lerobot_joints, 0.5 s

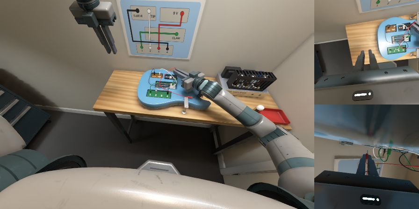R joints 42 37 -54 116 -160 36 36, 702 -41 105, 75 63 -21, -64 76 0, 8. L joints 128 49 -109 109 106 -85 57, 584 278 282, 20 0 -98, 0 -100 0, 17. Torso joints 670. Base. Camera 127 10 535, 57 7 -82, 12 -99 0
{"right_j1.pos": 42.1, "right_j2.pos": 37.2, "right_j3.pos": -53.7, "right_j4.pos": 115.5, "right_j5.pos": -160.2, "right_j6.pos": 35.5, "right_j7.pos": 36.4, "right_grip.pos": 7, "left_j1.pos": 127.8, "left_j2.pos": 48.8, "left_j3.pos": -109.3, "left_j4.pos": 109.4, "left_j5.pos": 105.9, "left_j6.pos": -85.3, "left_j7.pos": 57.2, "left_grip.pos": 13, "t1.pos": 669.8, "forward.pos": 0.0, "left.pos": 0.0, "turn_left.pos": 0.0}

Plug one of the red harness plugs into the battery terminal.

{"right_j1.pos": 42.2, "right_j2.pos": 37.3, "right_j3.pos": -53.7, "right_j4.pos": 115.6, "right_j5.pos": -160.1, "right_j6.pos": 35.5, "right_j7.pos": 36.4, "right_grip.pos": 0, "left_j1.pos": 127.8, "left_j2.pos": 48.8, "left_j3.pos": -109.3, "left_j4.pos": 109.4, "left_j5.pos": 105.9, "left_j6.pos": -85.3, "left_j7.pos": 57.2, "left_grip.pos": 13, "t1.pos": 669.8, "forward.pos": 0.0, "left.pos": 0.1, "turn_left.pos": 0.0}
